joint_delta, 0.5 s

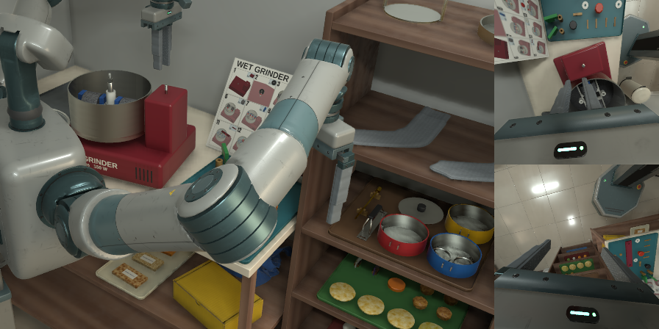R joints -2 121 29 108 -51 102 -149, 400 -451 386, 0 0 -100, 0 100 0, 128. L joints 132 50 -108 100 -61 100 -16, 541 319 328, -1 0 -100, -91 -42 1, 28. Torso joints 625. Base. Camera -260 -1080 1012, 54 66 -53, 80 -60 7

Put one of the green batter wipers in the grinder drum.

R502499500501500500501500 L394377516364455450267500 B500500500
